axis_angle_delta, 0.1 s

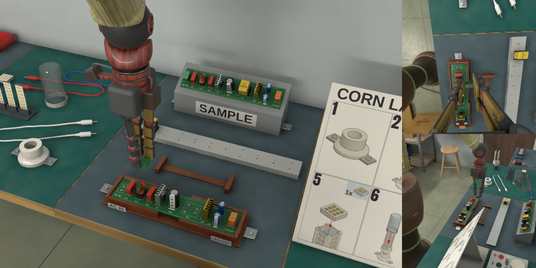R 525 257 954, 1 0 -100, 98 22 1, 21. Camera 54 -182 1520, 66 41 -63, 55 -84 2

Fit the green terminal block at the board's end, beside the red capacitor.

position: -3.4 2.5 -1.2; rotation: 0.57 0.82 0.03 0.5; gripper: 1.7
